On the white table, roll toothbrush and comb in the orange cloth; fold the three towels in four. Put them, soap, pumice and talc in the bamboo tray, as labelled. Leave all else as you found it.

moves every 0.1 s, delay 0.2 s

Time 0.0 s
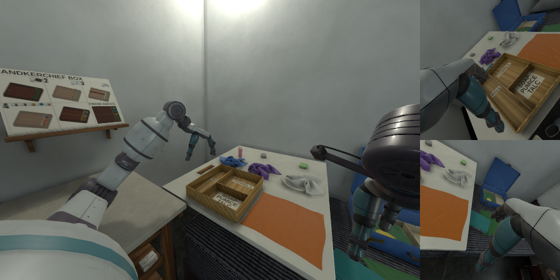C515 R586573309500600500585500552119t521486652i530630654m506630655e626529198 L490567414500600501414501448119t521513652i530370654m506370654e396588357 E559515

hold
E490509
E465532
E431562
E401589
E386603
E391598
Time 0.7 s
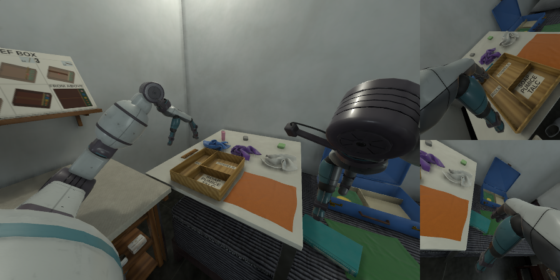C524 R571570322500600500575500566119t521486652i530630654m506630655e629525219 L459563409500600501424501435119t521513652i530370654m506370654e375584337 E549524

E416576
hold
hold
hold
hold
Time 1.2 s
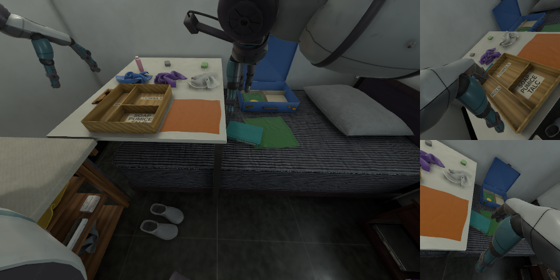C548 R520560345500600499538500593119t521486652i530630654m506630655e618515279 L381553372500600501462500408119t521513652i530370654m506370654e338574271 E523548

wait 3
R500499500 L500499500
R500494500e499512503 L500494500e501497501
R500487499e497518505 L500487499e502491501
R500481499e495514504 L500480499e501484501
R500476500e494508503 L500476499e500479501
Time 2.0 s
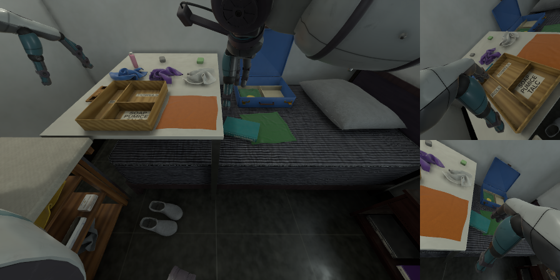C549 R518559346500600500536500593119t521486652i530630654m506630655e617517282 L379553371500600501463500407119t521513652i530370654m506370654e338574269 E522549

R500472500e492505503 L500472500e500476502
R500473500e493500502 L500473501501500500500e500476502
R500478500501500499500e494497501 L500477500e500479500
R500481500e494495500 L500480500e500480500
R500480500e494494500 L500479500e500479500
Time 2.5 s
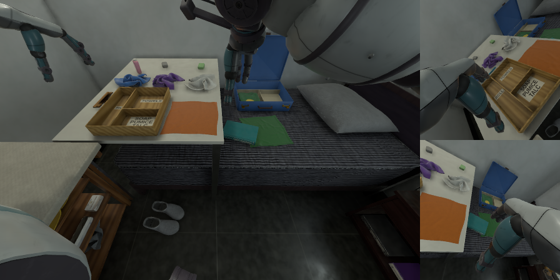C549 R519557348500600500536501593119t521486652i530630654m506630655e615532286 L380551374500600501463501407119t521513652i530370654m506370654e340574273 E522549

R500478500e494494500 L500478500e500478501
R500478500e494493501 L500478500e500479501
R499481500e494494500 L500481500e500481501
R500482501e494495500 L500482500e500481501
R500481501e493495500 L500481501e501481501
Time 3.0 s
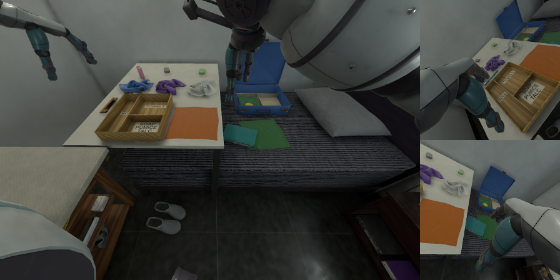C549 R520557351500600500536499593119t521486652i530630654m506630655e613541289 L381551376500600502463501407119t521513652i530370654m506370654e341573276 E522549

R500480500e492497501 L500479500e501479502
R500481500499500500500e490501501 L500480500e501481501
R500487500e491502499 L500486500499500500500e502485500
Re496501498 L500494501
hold
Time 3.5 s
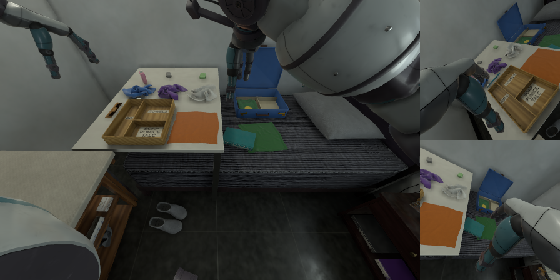C549 R521558354500600500536500593119t521486652i530630654m506630655e609551292 L382552379500600501463501407119t521513652i530370654m506370654e342575279 E522549

hold
L500499500
hold
R500499500
B503500503
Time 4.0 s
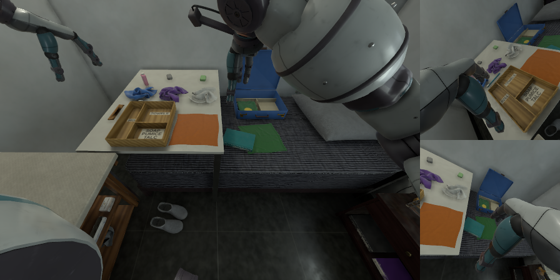C549 R522560354500600500536500593119t521486652i530630654m506630655e610554292 L382554380500600500463500407119t521513652i530370654m506370654e343577279 E522549

B512500511
B525500522
B538500534
B549501543
B558501551
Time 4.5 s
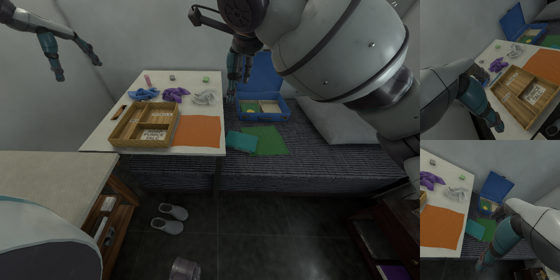C549 R522560355500600500536500593119t521486652i530630654m506630655e609554297 L382554380500600501463501407119t521513652i530370654m506370654e343577281 E522549

B563502555
B565502558
B563502557
B559502554
B553502547
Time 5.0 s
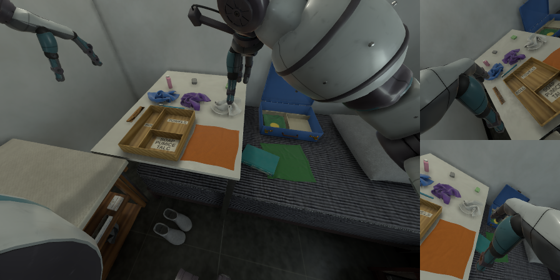C549 R522560354500600500536500593119t521486652i530630654m506630655e608554297 L382554380500600501463501407119t521513652i530370654m506370654e342577279 E522549

B544501539
B532500529
B519500518
hold
hold
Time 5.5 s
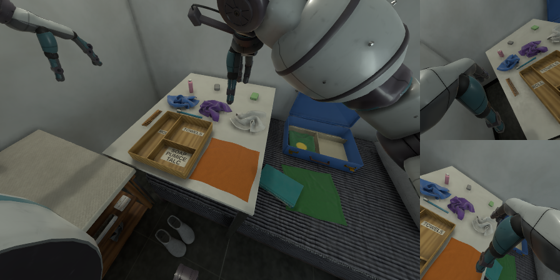C549 R522561354500600499536501593119t521486652i530630654m506630655e609554292 L382554379500600500463500407119t521513652i530370654m506370654e342577278 E522549

hold
hold
hold
hold
hold
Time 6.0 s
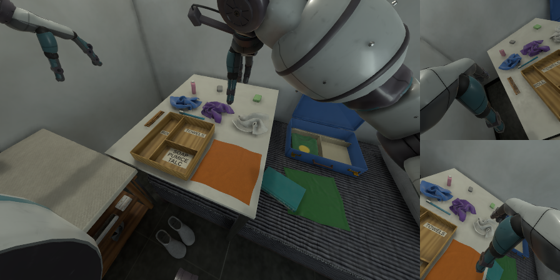C549 R522560354500600500536500593119t521486652i530630654m506630655e610554292 L382554380500600501463501407119t521513652i530370654m506370654e343577280 E522549

L500499499
hold
hold
hold
Li499500500m500503500
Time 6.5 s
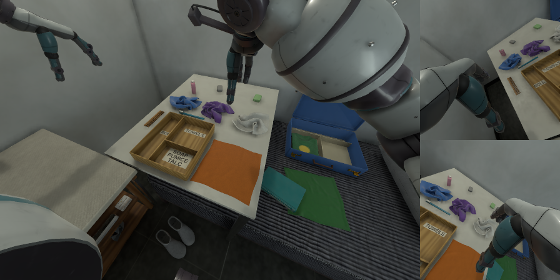C549 R522560354500600500536500593119t521486652i530630654m506630655e610554292 L382554380500600501463501407119t521513652i530370654m506370654e343577279 E522549

Li497500500m500524497
Li494500500m501558479
Li493500499m502568450
Lm502547445
Lm502518462
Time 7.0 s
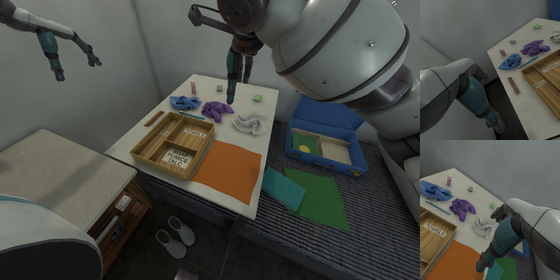C549 R522560354500600500536500593119t521486652i530630654m506630655e610554292 L382554380500600501463500407108t521514652i527370653m506399650e343577279 E522549

Lm501503485
Lm500501495
Rt500501500i500499500m500499500 Li499501500m500500498
R505504494500499500500t500504501i500496501m500496500e512493493 L504508504500505500500t500496501i499504500
R513509485t500507501i500493501m500492500e525484484 L509518510500512500500t500493501i500507500
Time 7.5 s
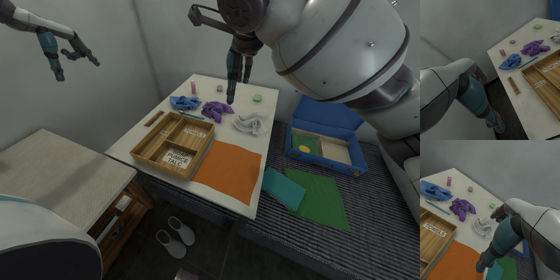C549 R522560354500600500536500593119t521486652i530630654m506630655e610554292 L382554380500600501463500407083t521514652i522375654m508446594e343577279 E522549

R518512479500498500500t500509501i500491501m500490500e536477476 L512525513500516500500t500490501i500507499
R519513478t500510500i500490500m500489500e537473473 L513525514500517500500t500490501i500507499
R519513478500498501500t500510500i500490500m500489500e533472472 L513525514500517500500t500490500i500507499
R518513478500497501500t500511500i500490500m500489500e532472470 L512525514500517499500t500489500i500508500
R518513478t500511500i500490500m500489500e528475471 L512526513500517499500t500489500i500510496
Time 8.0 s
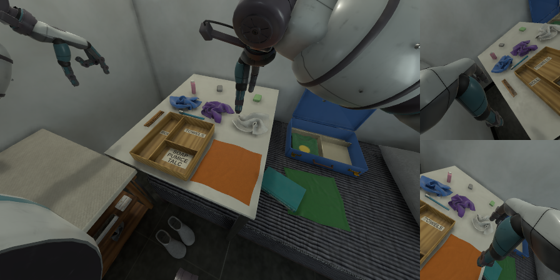C549 R528565347501600500534500594102t522497653i530618655m506619654e622545283 L386563385500600500445500417067t522503653i521386655m508445593e343577280 E522549

R518513478499498500500t500511500i500489500m500489500e524488474 L513526514501517500500t500491499i501511491
R518513478499498501500t500511500i500490500m500490500e523502474 L513525514501517500500t500491493i502510485
R518514479499497501500t500505500i500498500m500498500 L513526514500517500500t501489486i502507487
R519513479t500499500i500500499m500499500 L513525514500517499500t502490483
R518513479500498500500t499500500i500498500m500498500 L513526514500517499500t502495489i501502495
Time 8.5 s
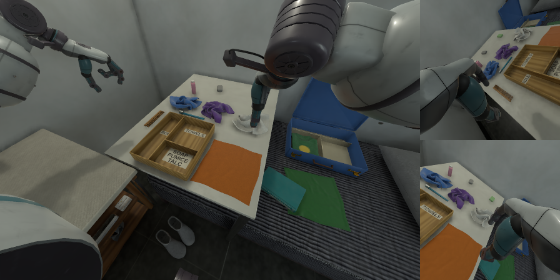C549 R539573334500600500529500596065t522515653i530601655m506601655e639538266 L394578393500600500419500441039t522485650i523405642m508445593e345574285 E522549

R518513479500498500500t500503500i500497500m500499500 L512526514500517500500t501497495i500500499
R518514478500497500500t501517498i500489499m500495499 L513526514500517500500t500496499i500504499m500500498
R518514478t500501500i500499500m500498500e517506470 L513525514500517500500t500499497i500501499m500501500
R518514478499498500500t500498500i500501500m500499500e517505469 L513526514500517500500t500499501i501502499m500501500
R518513479499497500500e518506466 L513525514500517500500t500496500i501505498m500500497
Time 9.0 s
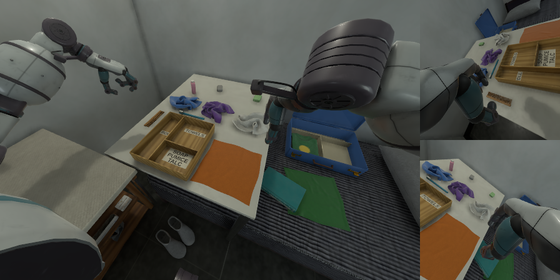C549 R547579324500600500525500597059t522519653i530597654m506599654e647543254 L400590400500600500406500466029t524476636i524407637m508445593e350575294 E522549

R518514479e516507466 L513526514500517500500t500500499i500499500m500499500
R518514478500498500500e515509464 L513525514500517501500
R518513479500498500500e512514465 L513525514500517501500
R514509486499498500500 L514526513500517501500m500500501
L513527513500516501500
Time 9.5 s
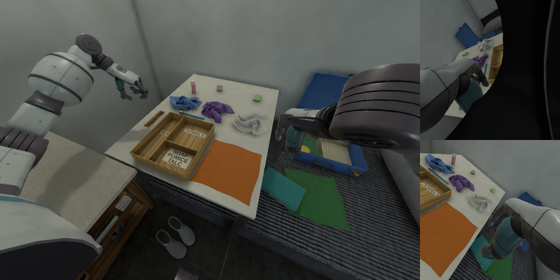C549 R558587311500600500521500598060t521518653i530598654m506598654e657548233 L407606408501600500400501501027t524475634i525409635m508445592e366583310 E522549

L508520509500511500500
L503509505500505500500
R499500500
L500498499501500501500
hold
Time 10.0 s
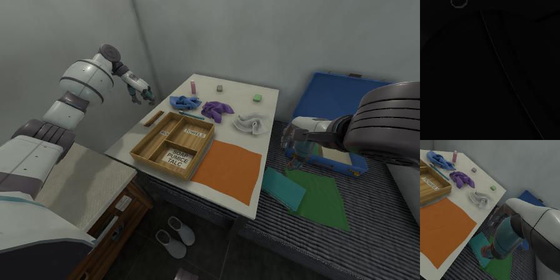C549 R560589309500600499520501598060t521518653i530598654m506598654e658549230 L412615412501600499402501521028t524476634i525408635m508445593e374584316 E522549

hold
R500501501 L500502500
R500501500e500499498 Le500498499
Re500496496 Le501495499
Re500493496 L500500500e502492498
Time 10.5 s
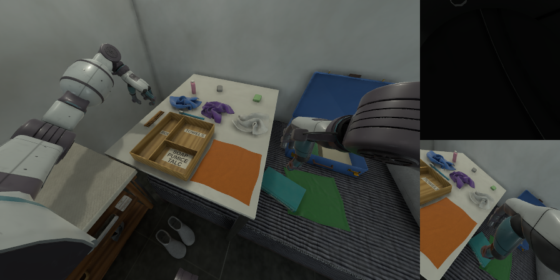C549 R560589309500600499520501598060t521518653i530598654m506598654e658549230 L412615412500600500402500521028t524476634i525408635m508445593e374584316 E522549

R500502500e499492495 Le502491498
Re499491494 Le502488497
Re499489493 L499502500e503486497
Re498487492 Le504484497
Re498486492 Le504484497
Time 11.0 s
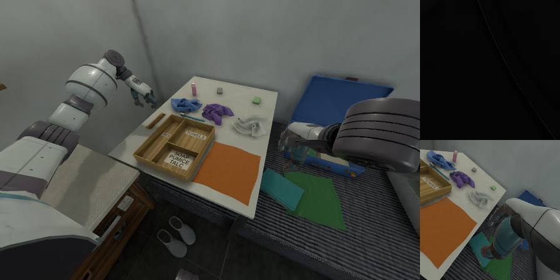C549 R561597311500600499520501598060t521518653i530598654m506598654e658552230 L413623414500600500402500521028t524476634i525408635m508445593e376587317 E522549

Re498485492 Le505483497
Re498485492 Le506483497
Re497485492 L500499500e506483498
R500500500e497487493 Le505485498
Re498488493 Le505487498
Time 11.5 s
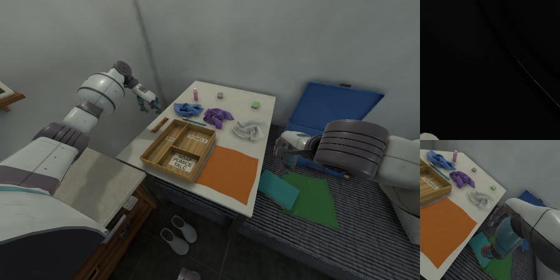C549 R563609315500600499520501598060t521518653i530598654m506598654e659558231 L414635419500600500402500521028t524476634i525408635m508445593e380591320 E522549

R500499500e498489494 L500499500e505488499
R500499500e499492496 L500498500e503491499
Re500496497 L500498500e501495500
R500499500 Le500499500
hold
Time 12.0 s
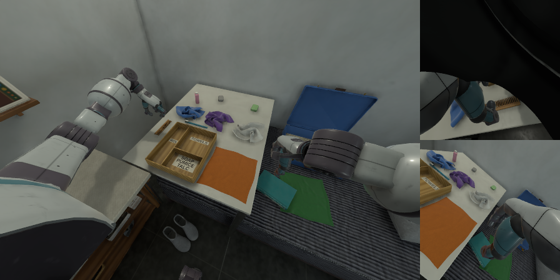C549 R565618320500600499520501598060t521518653i530598654m506598654e659561233 L416644423500600500402500521028t524476634i525408635m508445593e385593324 E522549

L500498501
hold
hold
L504515504500506500500
L508532508500511500500
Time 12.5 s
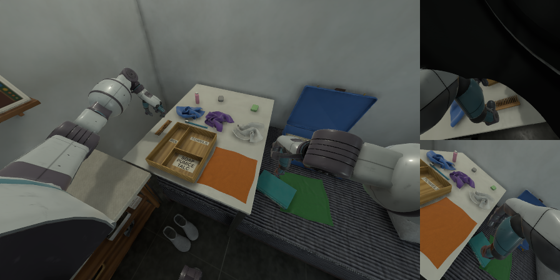C549 R565619320500600499520501598060t521518653i530598654m506598654e659561233 L416644423500600500402500521028t524476634i525408635m508445593e385594324 E522549

L510540510500512500500
L508535509500510500500
L505528505500507500500
L502523502
L500521500
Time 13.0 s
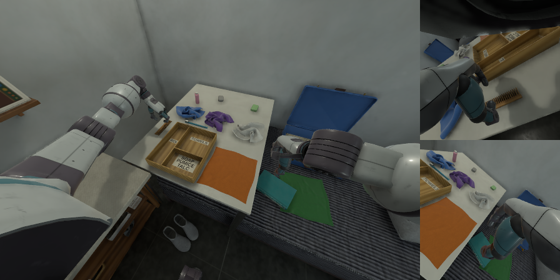C549 R565619319500600499520501598060t521518653i530598654m506598654e659560232 L419660427501600499407501537028t524476634i525408635m508445593e400593333 E522549

L500519500
L500512500
hold
L500500500
hold
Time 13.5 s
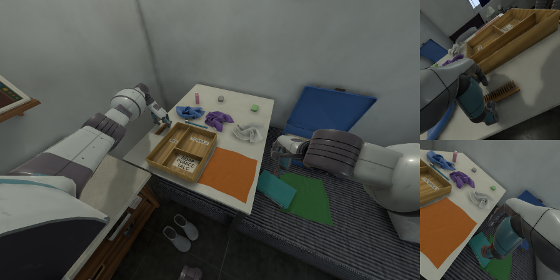C549 R565618320500600499520501598060t521518653i530598654m506598654e659561233 L420669427501600500407501538028t524476634i525408635m508445593e405594335 E522549

hold
L500503500
L500506500
L500508500
R500500500 L500507501
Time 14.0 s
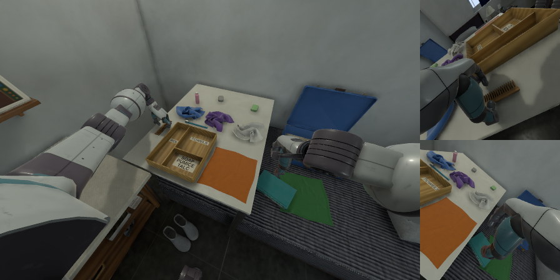C549 R565618320500600499520501598060t521518653i530598654m506598654e659561233 L419670427501600500407501538028t524476634i525408635m508445593e405594335 E522549

L500504500
hold
hold
hold
L500502501
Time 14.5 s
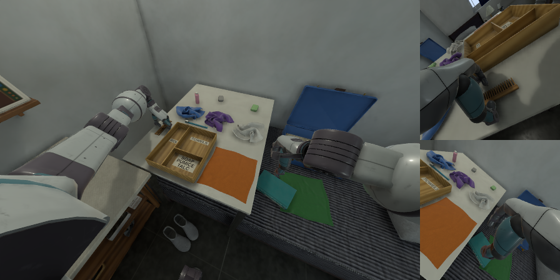C549 R565618320500600499520501598060t521518653i530598654m506598654e659561233 L420673427501600500407501538028t524476634i525408635m508445593e406594335 E522549

L500503501
hold
L500500500
hold
hold
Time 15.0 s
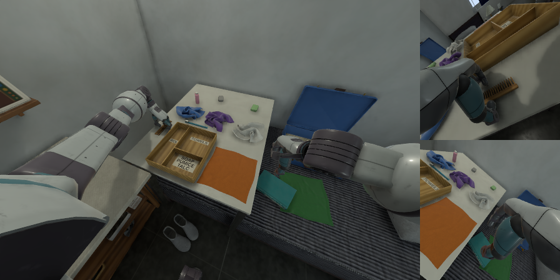C549 R565618320500600499520501598060t521518653i530598654m506598654e659561233 L419673427501600500407501538028t524476634i525408635m508445593e407593336 E522549

L500501500
L500503500
hold
hold
hold
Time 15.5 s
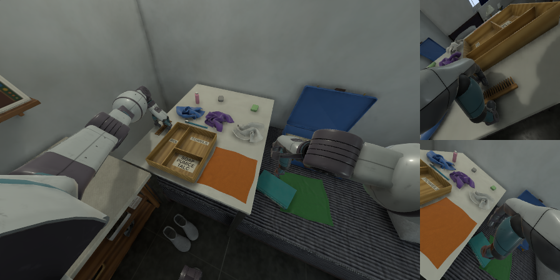C549 R565618320500600499520501598060t521518653i530598654m506598654e659561233 L419674427501600500407501538028t524476634i525408635m508445593e408593336 E522549

L500501500
L500503500
hold
hold
hold
Lt500498500i500501500
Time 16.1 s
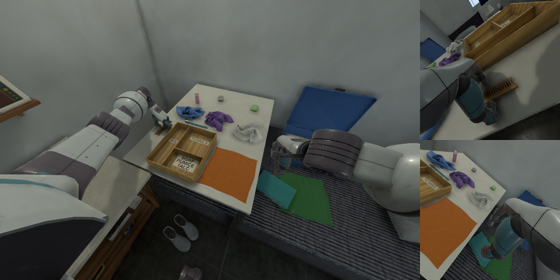C549 R565618320500600499520501598060t521518653i530598654m506598654e659561233 L419674427501600500407501538028t524476634i525408635m508445593e408593337 E522549

Lt500495500i500505501
Lt500495500
Lt500495500
Li501505500
Li501505500
Lt500498500i501505500
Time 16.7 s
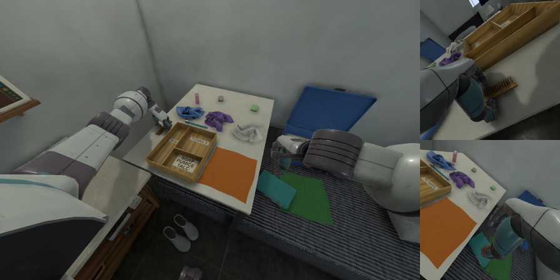C549 R565618320500600499520501598060t521518653i530598654m506598654e659561233 L420674427501600500407501538020t524470634i525413635m508445593e408593337 E522549

Lt500502499i500501500
Lt500500499i500502499m500500498
Lt500499499m500501496
Lt500496499i500503499
Lm500500496
Lm500500496
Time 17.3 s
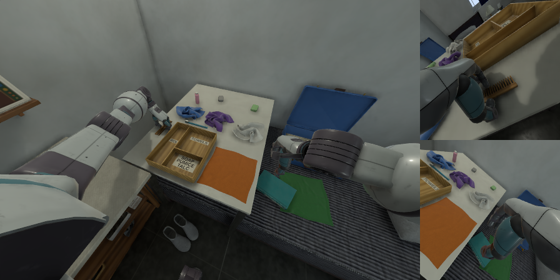C549 R565618320500600499520501598060t521518653i530598654m506598654e659561233 L419675427501600500407501538018t524470633i526416634m508446591e408593337 E522549

Li500503500m500500496
Lm500500496
L500501500m500500496
L500498500
L500494500m500499498
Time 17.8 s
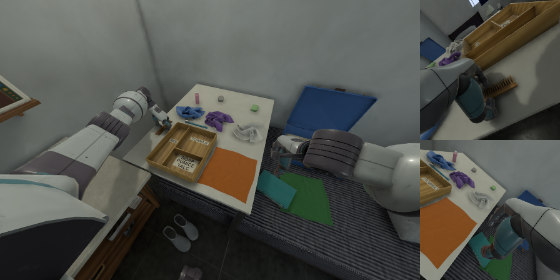C549 R565618320500600499520501598060t521518653i530598654m506598654e659561233 L419674427501600500407501538016t524468633i526416635m508446585e408593337 E522549

L500491500
L500489500
L500490500
L500491500
L500491500t501497500i501505499
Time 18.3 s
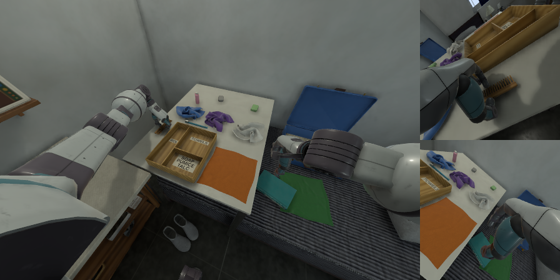C549 R565618320500600499520501598060t521518653i530598654m506598654e659561233 L419671427500600500407500538016t524468633i525416635m508445581e405594335 E522549

L500491500
hold
hold
L500500500
hold
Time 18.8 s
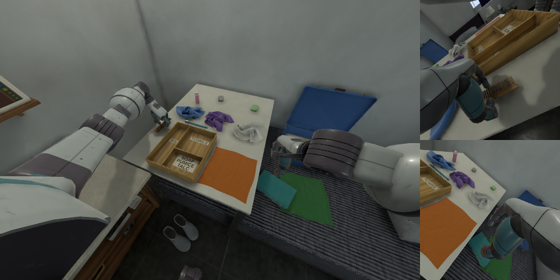C549 R565618320500600499520501598060t521518653i530598654m506598654e659561233 L419667427500600500407500538016t525468634i526418635m508445581e403594334 E522549

L500498500
L500486499500499500500
L500473497500497500500
L500466496500495500500e475499488
L502468494500495500500
L507472491500494500500
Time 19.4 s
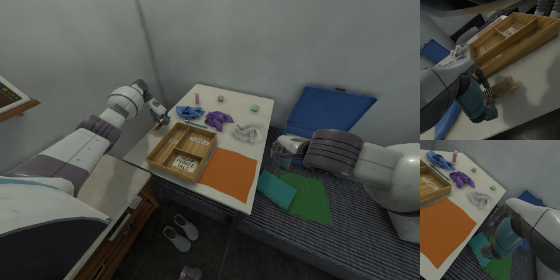C549 R565618320500600499520501598060t521518653i530598654m506598654e659560233 L419661427500600500407500536016t525468634i526418635m508445581e399594332 E522549

L513479485499492499500
L521486479499489499500
L527491473500487499500
L531495468500486499500
L533497466500485498500
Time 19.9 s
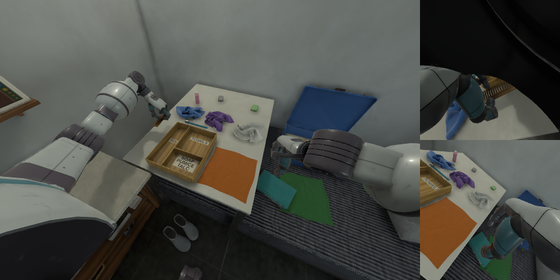C549 R565618320500600499520501598060t521518653i530598654m506598654e659561233 L426647419499600500402499520016t525468634i526418635m508445581e383600318 E522549

L534498466500485498500
L535498466499485499500e478509471
L535498466499485499500
L534498466500485498500
L535498466500485498500
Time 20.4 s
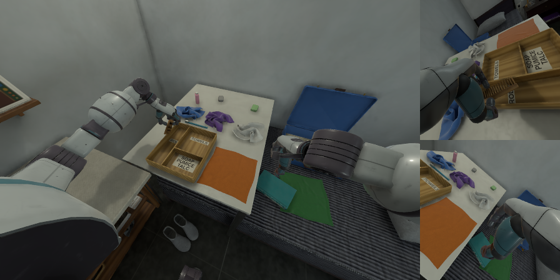C549 R565618320500600499520501598060t521518653i530598654m506598654e659561233 L442645403499600500400499496016t525468634i526418635m508445581e373605305 E522549

L535499466500485499500
L535499467500485499500
L535499467500485499500
L535500467500485499500
L535501467500485499500
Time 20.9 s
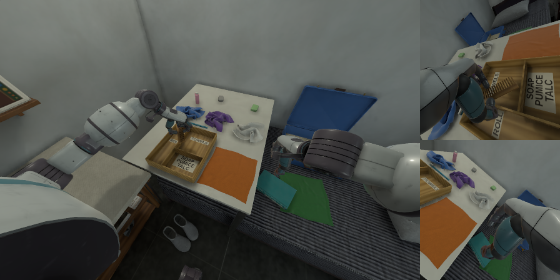C549 R565618320500600499520501598060t521518653i530598654m506598654e659560233 L463644383499600500406499466016t525468634i526418635m508445581e366609293 E522549

L536502468500485499500e512522488
L537502469500485500500e518526490
L537503469500485500500e522528491
L538504470500485500500
L538505470500485500500
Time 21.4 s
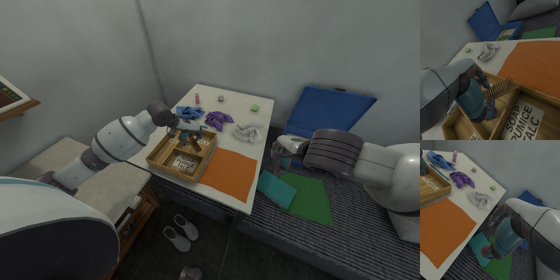C549 R565618320500600499520501598060t521518653i530598654m506598654e659561233 L482645367500600500419500441016t525468634i526418635m508445581e373620287 E522549

L538505470500485500500
L538505470501485500500
L538506470501485501500
L538506470500485501500
L538507471500486501500
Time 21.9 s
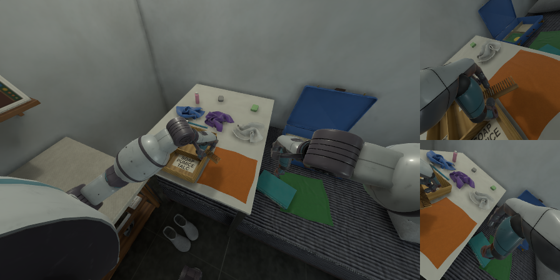C549 R565618320500600499520501598060t521518653i530598654m506598654e659561233 L502648351501600500439501421016t525468634i526418635m508445581e392637282 E522549

L534510475500488501500
L528513478500490501500
L520518484500493501500
L514521488500495501500
L508525493
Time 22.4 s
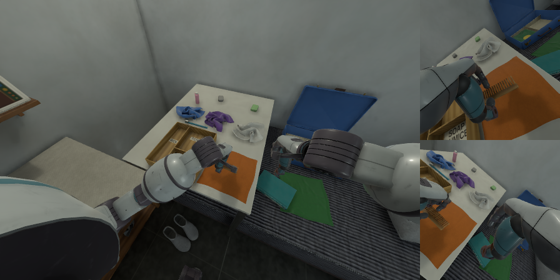C549 R565618320500600499520501598060t521518653i530598654m506598654e659560233 L518652339501600500458500409016t525468634i526418635m508445581e409648277 E522549

L505528496
L503529498
L503526498
L502516498
L500506499
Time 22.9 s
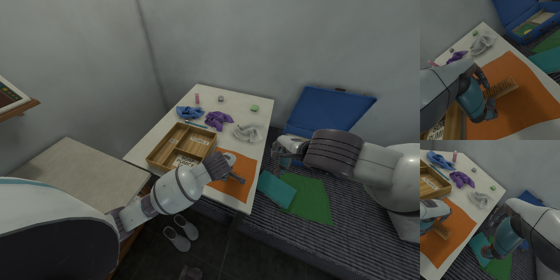C549 R565618320500600499520501598060t521518653i530598654m506598654e659561233 L523667335500600499462499408016t525468634i526418635m508445581e412652269 E522549

hold
L500500500
L500501500
L500504500
L500507500
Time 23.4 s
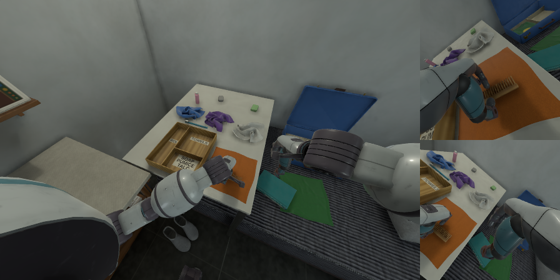C549 R565618320500600499520501598060t521518653i530598654m506598654e659561233 L523670335500600500462500408016t525468634i526418635m508445581e412652268 E522549

L500508500
L500508500
hold
L500502500
hold
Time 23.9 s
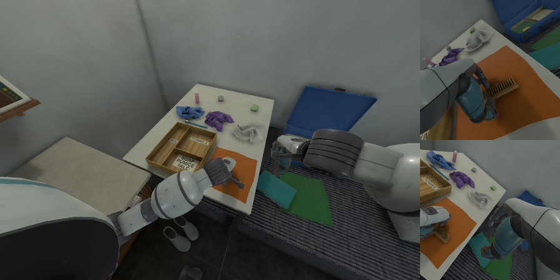C549 R565618320500600499520501598060t521518653i530598654m506598654e659561233 L523673335500600500462500408016t525468634i526418635m508445581e411652267 E522549

hold
Lt500498499i500502499
Lt500500501i500501500
Lt500501500i500499500
Lt500502500
